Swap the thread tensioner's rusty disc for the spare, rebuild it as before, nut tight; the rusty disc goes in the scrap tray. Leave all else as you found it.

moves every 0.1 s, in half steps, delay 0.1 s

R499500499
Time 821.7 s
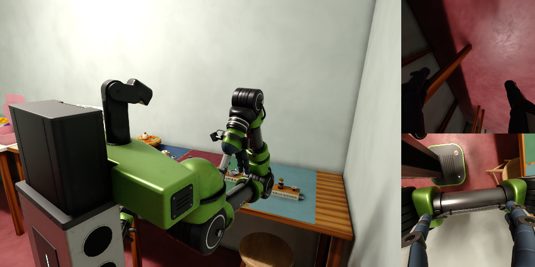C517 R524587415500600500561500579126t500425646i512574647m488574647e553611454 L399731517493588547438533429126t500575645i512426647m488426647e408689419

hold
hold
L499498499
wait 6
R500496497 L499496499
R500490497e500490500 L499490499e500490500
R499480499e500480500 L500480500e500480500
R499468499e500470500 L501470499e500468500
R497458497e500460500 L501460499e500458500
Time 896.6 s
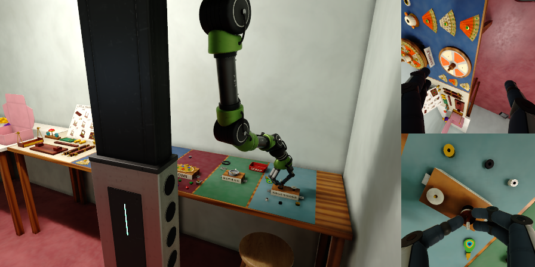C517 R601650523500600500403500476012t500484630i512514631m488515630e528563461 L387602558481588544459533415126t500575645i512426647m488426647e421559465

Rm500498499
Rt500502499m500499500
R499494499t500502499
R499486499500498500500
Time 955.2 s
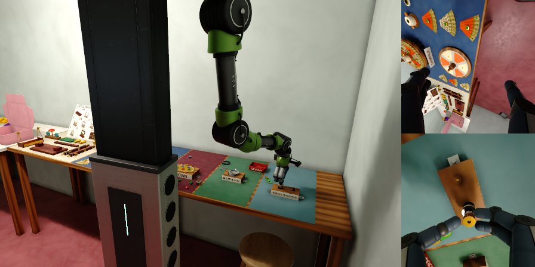C517 R601646523500600500438500422022t500480629i512519630m488519630e527563457 L387602558481588544459533415126t500575645i512426647m488426647e421560465

hold
hold
Rt500500501
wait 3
R497498497499468501500
R497498497499434501500
R499498499500406500500
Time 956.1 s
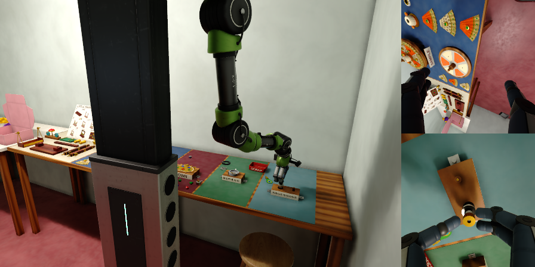C517 R601646523500600500441500419023t500480630i512520630m488520631e527563457 L387602558481588544459533415126t500575645i512426647m488426647e421560465

R499498499501388501500
R497498500503374500500
R500496500503364500500
R500496500503362500500
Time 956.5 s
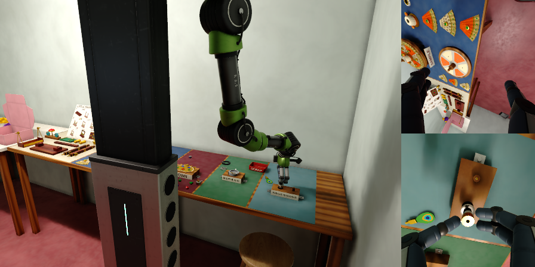C517 R601646523500600499500499400023t500480630i512520630m488520631e533562460 L387602558481588544459533415126t500575645i512426647m488426647e421560465

R500496500501360501500
R499498499500362503500
R497498497499362501500
R497498497499362501500
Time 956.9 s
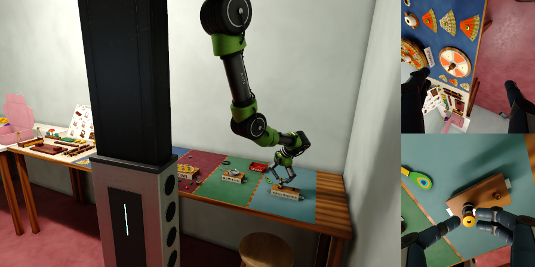C517 R601646523501600500575499434023t500480630i512520630m488520631e546558468 L387602558481588544459533415126t500575645i512426647m488426647e421560465

R497496497499362501500
R497496497499362501500
R497496497499362501500
R499498499499362501500
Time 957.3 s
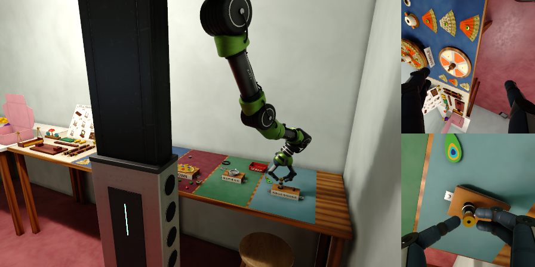C517 R601646523501600500599499511023t500480630i512520630m488520631e555552478 L387601558481588544459533415126t500575645i512426647m488426647e421559465

R499498499499362501500
R499498499499362501500
R499496499500362500500
R499496499499362499500
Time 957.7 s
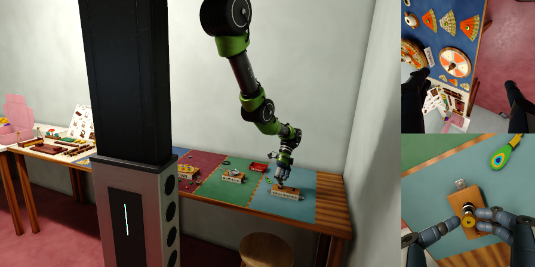C517 R601646523500600500558500582023t500480630i512520630m488520631e555549485 L387602558481588544459533415126t500575645i512426647m488426647e421559465

R499498496499362499500
R499498496499364499500
R500498497499364499500
R499498499500362500500
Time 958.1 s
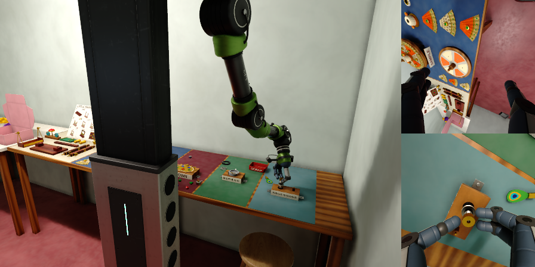C517 R601646523500600500478500598023t500480630i512520630m488520631e545555480 L387602558481588544459533415126t500575645i512426647m488426647e421559465

R499498499500362500500
R499498499500362500500
R499498499501362499500
R499498499501366499500t500505500i500495500m500495500
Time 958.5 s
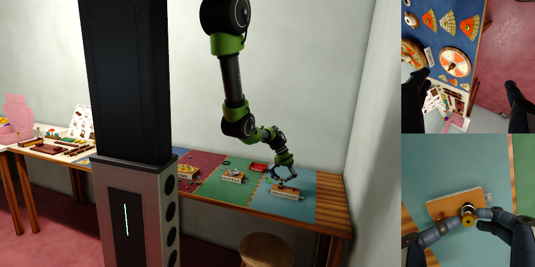C517 R601645523498600500413499549023t500480630i512520630m488520631e534560469 L387602558481588544459533415126t500575645i512426647m488426647e421559465

R499500499503376497500
R500500500504386499500t500505500i500495500m500495500
R501498499503414497500t500500499i500495500m500495500
R503498500501452499500t500500499i500495500m500495500
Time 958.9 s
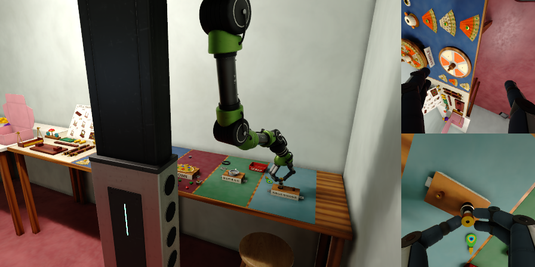C517 R601646523499600499403499474015t500483630i512515631m488516631e527563460 L387602558481588544459533415126t500575645i512426647m488426647e421559465

R499498499501502499500i500495500m500495500
R499498499501550501500i500495500m500499500
R499498499500586500500t500503499i500498499m500498499
R501498499500610500500t500508496i500497497m500495497
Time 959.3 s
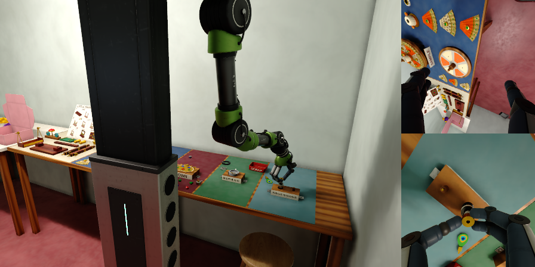C517 R601645523499600500404499471011t500483629i512510631m488512631e527563460 L387602558481588544459533415126t500575645i512426647m488426647e421560465

R501498499500624497500t500512493i500495495m500492495
R500498497500632497500t500512493i500494496
R500498497499636499500i500493497m500492496
R497496497497636500500
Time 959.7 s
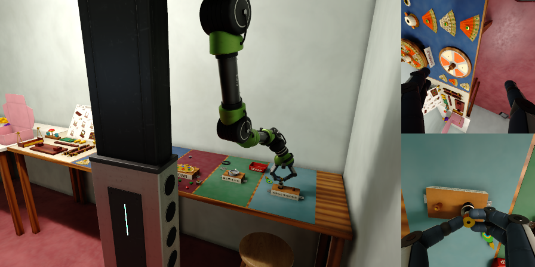C517 R601646523499600501406499534007t500486628i512510629m488510630e532561466 L387602558481588544459533415126t500575645i512426647m488426647e421560465

R497496497497636500500
R497496497497634500500
R497496497497634500500
R497496497499634501500
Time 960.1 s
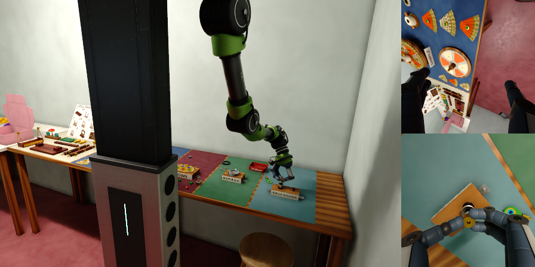C517 R601646523500600501461499592006t500486628i512509630m488510630e542556478 L387602558481588544459533415126t500575645i512426647m488426647e421559465

R497496497499636501500
R496496499499634501500
R496496499499634501500
R497496500499634501500
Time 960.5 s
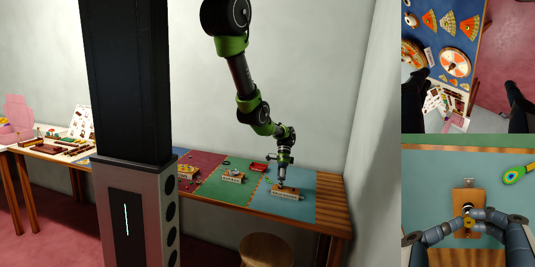C517 R601646523501600500541499591006t500486628i512509630m488510630e553550484 L387602558481588544459533415126t500575645i512426647m488426647e421559465

R497496500499634501500
R497496500500634500500
R497496500500634500500
R497496500501636501500
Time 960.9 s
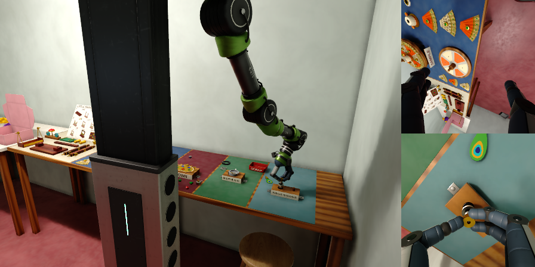C517 R601646523501600499594500533006t500486628i512509630m488510630e557550481 L388601558481588544459533415126t500575645i512426647m488426647e421559465

R497496500501636501500
R497496500501634501500
R497496500501634499500
R497496500501634499500
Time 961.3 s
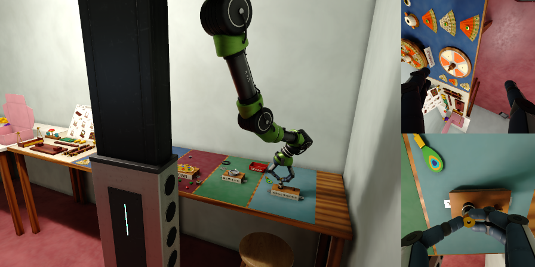C517 R601646523500600499583500445006t500486628i512509630m488510630e547557469 L387601558481588544459533415126t500575645i512426647m488426647e421559465

R499496499501634499500
R499498499503634500500
R499498499501634499500
R499496499501626499500
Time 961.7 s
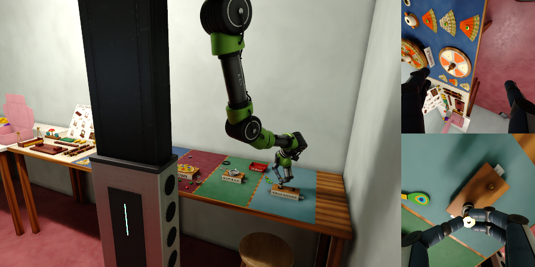C517 R601646523500600499527499404006t500486628i512509630m488510630e537561463 L387601558481588544459533415126t500575645i512426647m488426647e421559465

R499498499501620499500t500509495i500493496
R499498499501600499500t500504498i500496498m500496498
R499496499500576497500t500500499i500500501m500500501
R499496499500548497500t500498500i500502500m500502500
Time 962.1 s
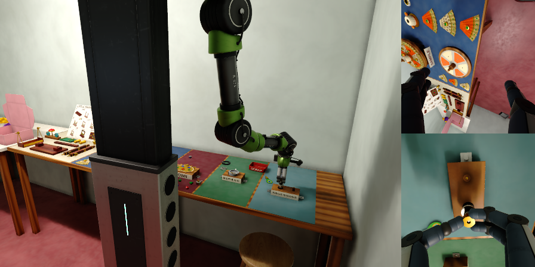C517 R601646523499600500455499411007t500486628i512509630m488510630e528563458 L387602558481588544459533415126t500575645i512426647m488426647e421559465

Rt500498500i500503500m500503500
Rt500497499i500504499m500504499
Rt500495500i500508500m500508500
R499500499i500509500
